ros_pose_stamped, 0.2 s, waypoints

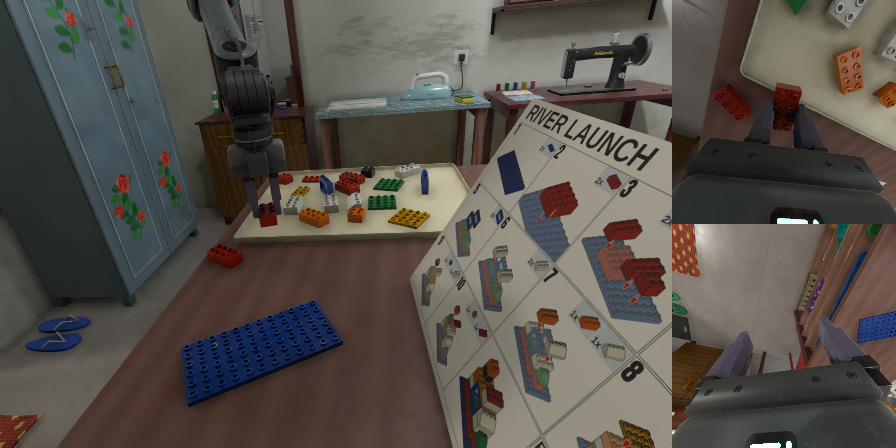R 280 -146 213, 0 0 -100, 0 100 0, 94. L 158 250 77, 0 0 -100, 15 99 0, 30. Base. Camera 809 172 351, -85 28 -45, 35 93 -9
right_pose: {position: {x: 0.2804, y: -0.1463, z: 0.2132}, orientation: {x: 0.000, y: 1.000, z: 0.000, w: 0.000}}
right_gripper: {position: 0.0940}
left_pose: {position: {x: 0.1575, y: 0.2500, z: 0.0770}, orientation: {x: 0.077, y: 0.997, z: -0.002, w: 0.000}}
left_gripper: {position: 0.0302}
base: {forward: 0.0000, left: 0.0000, turn_left: 0.000}

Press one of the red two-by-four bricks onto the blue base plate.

right_pose: {position: {x: 0.2802, y: -0.1464, z: 0.2132}, orientation: {x: 0.000, y: 1.000, z: 0.000, w: 0.000}}
left_pose: {position: {x: 0.1870, y: 0.2399, z: 0.0780}, orientation: {x: 0.155, y: 0.988, z: -0.002, w: 0.000}}
left_gripper: {position: 0.0190}
base: {forward: -0.0001, left: 0.0002, turn_left: 0.000}
